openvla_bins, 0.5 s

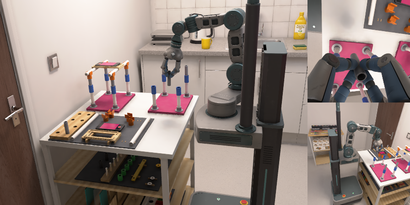R 86 -159 1773, -19 89 41, -58 -44 68, 13, tips 0 -16 156, 16 0 156, 0 16 156, -16 0 156. Base. Camera 1578, -6 -92 -38

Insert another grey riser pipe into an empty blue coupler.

164 122 136 128 129 127 1 128 128 128 128 128 128 128 128 128 128 128 128 128 128 128
